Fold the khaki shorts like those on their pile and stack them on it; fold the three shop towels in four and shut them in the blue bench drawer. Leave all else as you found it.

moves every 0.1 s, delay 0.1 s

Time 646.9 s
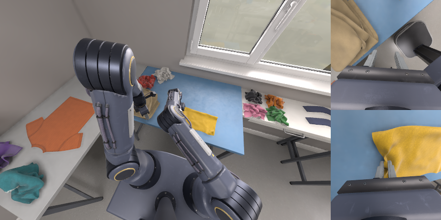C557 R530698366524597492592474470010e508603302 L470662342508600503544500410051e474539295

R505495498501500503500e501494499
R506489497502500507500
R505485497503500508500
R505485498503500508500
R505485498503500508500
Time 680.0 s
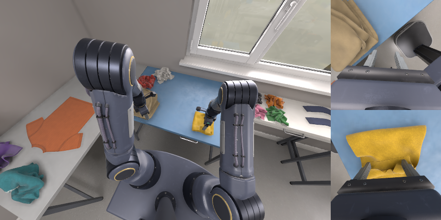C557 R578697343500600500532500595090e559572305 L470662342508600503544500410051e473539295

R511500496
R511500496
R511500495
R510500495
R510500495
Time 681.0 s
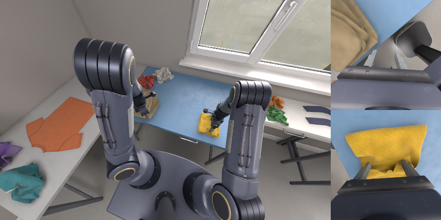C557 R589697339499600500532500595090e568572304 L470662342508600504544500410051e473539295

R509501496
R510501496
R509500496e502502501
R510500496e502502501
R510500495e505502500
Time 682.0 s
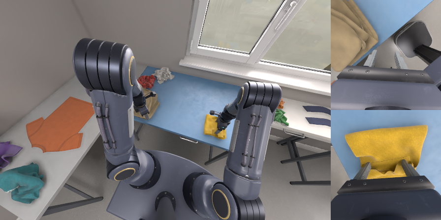C557 R599697336499600500532500595090e574572303 L470662342508600504544500410051e473539295

R506493497
R505488497
R504482497
R503477496
R503474496
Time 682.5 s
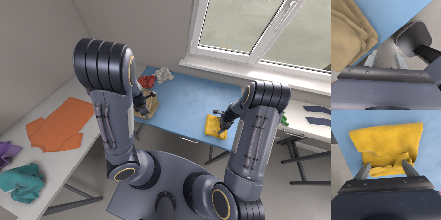C557 R601692335500600500532500595090e575569301 L469662342508600503544500410051e473539295

R503470497
R502470497
R500481498
R500493499
hold
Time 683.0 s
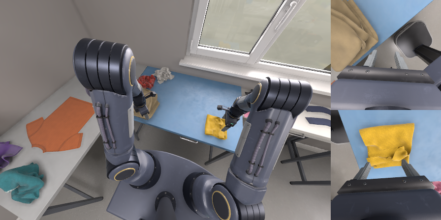C557 R602679334500600500532500595090e573560294 L470662342508600504544500410051e473539295

hold
B499500500
B492500500
B479500500
B463499500
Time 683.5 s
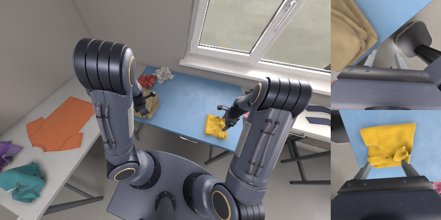C557 R602680333499600500532501595090e573560292 L469662341508600503544499410051e473539293

B451499500
B444499499
B442499499
B444499500
B450499500
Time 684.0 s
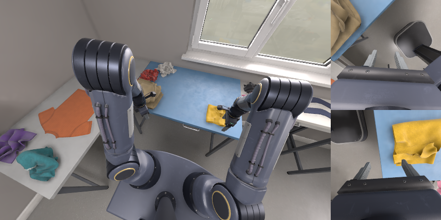C557 R603679334500600500532500595090e573560294 L469662342508600504544500410051e473539295

B461499500
R500500500 B475499500
hold
hold
hold
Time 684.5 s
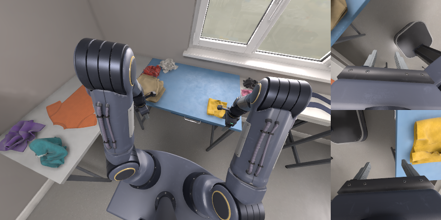C557 R603679334500600500532500595090e573560295 L470661343508600504544500410051e474540296

hold
L499499497
hold
hold
L503500500501501500497
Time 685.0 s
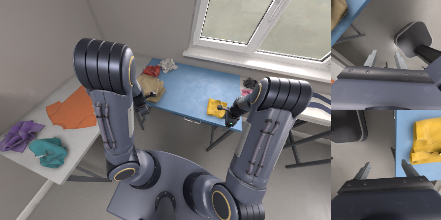C557 R602679334500600500532500595090e573560294 L469662342508600504544500410051e473539295

L516505503503506502500
L531510506505511505500
L538513508507512506500
L539514507508513505500
L537513506509513504500
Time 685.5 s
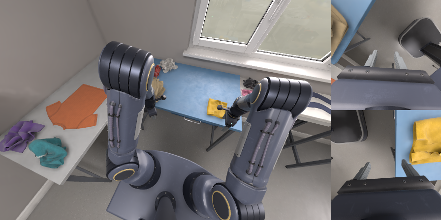C557 R602679334500600500532500595090e573560293 L484667346501599512527511404048e485543296

L536513506509512504500
L536514505510511504500
L535515504510511503497
L534515503510511502500
L532515502510510501500
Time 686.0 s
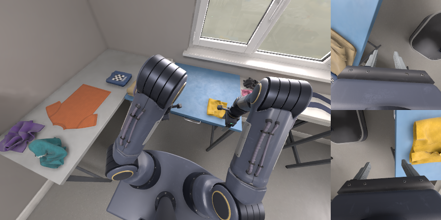C557 R602679334500600500532500595090e573560293 L502675348499596528507528404045e499548295

L531516500511509500500
L530516499511509500500
L530517497512509499500
L529518496512508499500e526522496
L530519495513508498500e529526494
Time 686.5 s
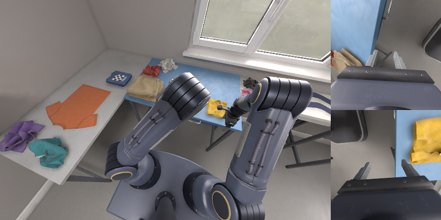C557 R602679334500600500532500595090e573560293 L521685348505587549490549413045e517561292

L530519494514508498500e531530491
L531521493514508497500e532535487
L529521493514507497500
L528521494514507496500
L527521494514507496500
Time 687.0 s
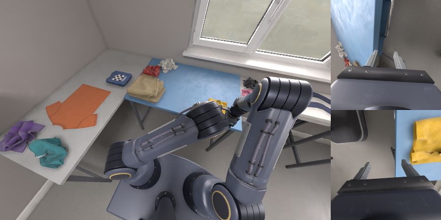C557 R602679334499600500532500595090e573560294 L537696345517571568482570431045e534580283

L524520495513506496500e519540492
L522519496512504496500e513535502
L519519499511503496500e511534502
L517518500510502497500e509534500
L514515502508501497500
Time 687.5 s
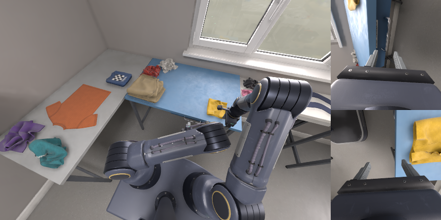C557 R602679334499600500532500595090e573560294 L548707344526554580483584449045e542600280

L512514504507501497500
L511513507506500498500
L511513509506500498500
L509512511506500498500
L507511511505500498500
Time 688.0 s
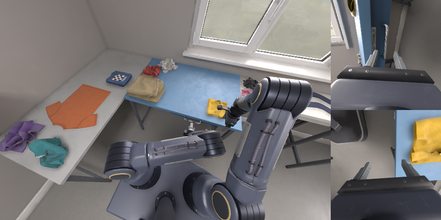C557 R602679334499600500532500595090e573560294 L555715348529543586486590459045e544614279

L504506507
hold
hold
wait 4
L498499500
hold
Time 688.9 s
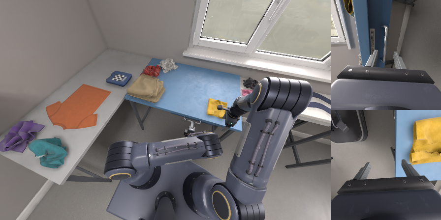C557 R602679334499600500532500595090e573560294 L556717350529541587487591461045e544617280

hold
hold
L501501504500500500495
L504503509500500500492
L504504512
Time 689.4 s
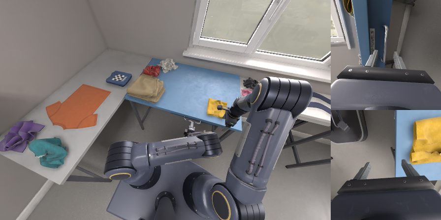C557 R602679334499600500532500595090e573560294 L557717352529541587487591461045e544618281

L504504512500500500489
L504503511
L503503510
L503503510
L502503509
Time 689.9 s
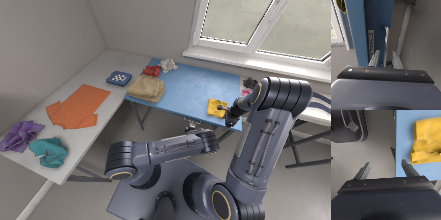C557 R602679334499600500532500595090e573560294 L559720359529541587487591461034e543621285

L502503509
L502503509
L502503508
L502503508
L502503508
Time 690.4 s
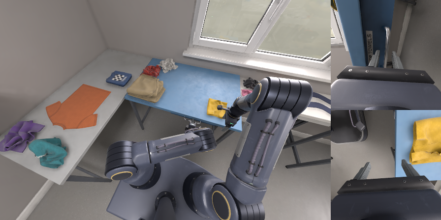C557 R602679334499600500532500595090e573560293 L561722363529541587487591461034e542623288

L501503507
hold
L500500500
hold
hold
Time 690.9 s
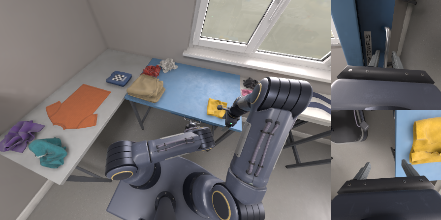C557 R602679334499600500532500595090e573560293 L561723365529541587487591461034e541625289

L499499500500500500466
hold
hold
hold
hold
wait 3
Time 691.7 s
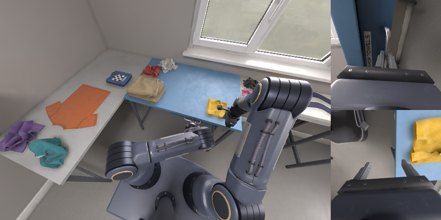C557 R602679334499600500532500595090e573560293 L561723365529541587487591461010e541625289

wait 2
L498499495
L496499490
L495499487
L495499487
L496499488
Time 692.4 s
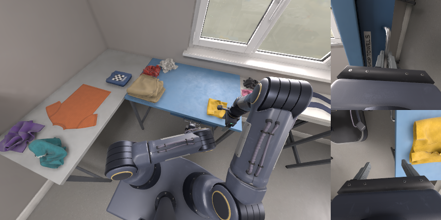C557 R602679334499600500532500595090e573560293 L560723361529541587487591461010e542624287

L496499488
L496499488
L496499488
L496499488
L496499488
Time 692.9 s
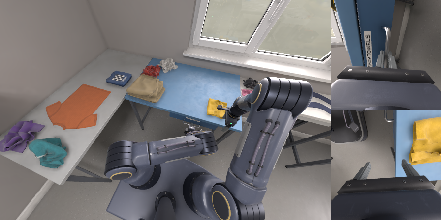C557 R602679334499600500532500595090e573560293 L558723355529541587487591461010e543623283

L496499488
L496499488
L498499492
hold
hold
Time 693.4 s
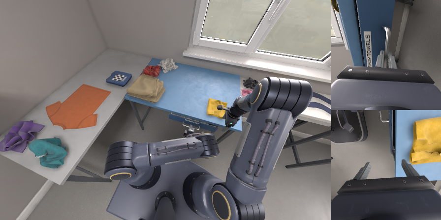C557 R602679334499600500532500595090e573560293 L556723351529541587487591461010e543623281

hold
L498500494497500501500
L496500488494500502500
L495501485493500502500
L495501485492500502500
L495501485491501502500
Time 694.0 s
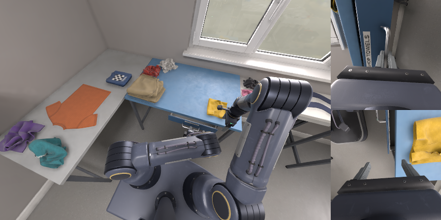C557 R602679334499600500532500595090e573560294 L555723347527548583485588455010e544619281

L495501485491501502500
L494501485492500503500
L494501485492500503500
L494501484491500503500
L494501485491500503500
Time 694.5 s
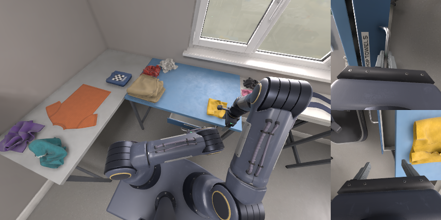C557 R602679334499600500532500595090e573560294 L552724339525563574480578441010e543610282

L495501485491500503500
L494501484490500503500
L494501484490500503500
L494501484490500503500
L494501484490500503500
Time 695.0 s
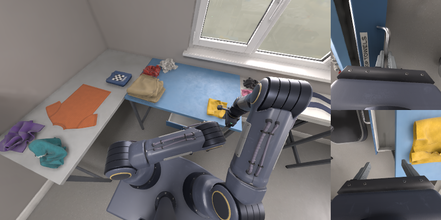C557 R602679334499600500532500595090e573560294 L549724331521575562476566429010e541602285

L494501484490500503500
L494501483490500503500
L493501482490500503500
L493501481491500503500
L493501481491500503500
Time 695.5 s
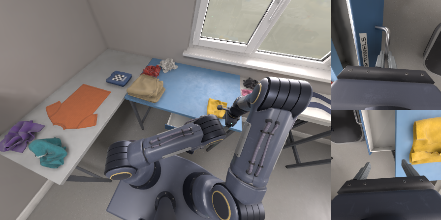C557 R602679334499600500532500595090e573560294 L547724323517585550473553420010e540597287

L493501480490500503500
L494501482490500503500
L494501483491500503500
L494501484493500502500
L494501483493500502500
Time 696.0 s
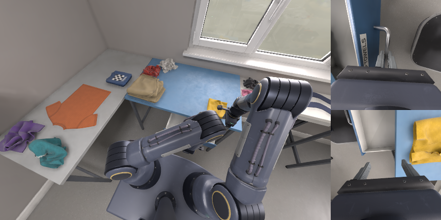C557 R602679334499600500532500595090e573560294 L543725313512593535470537412010e538592289

L494501483493500502500e497496507
L495501485493500502500
L495501486493500502500
L497501491
hold
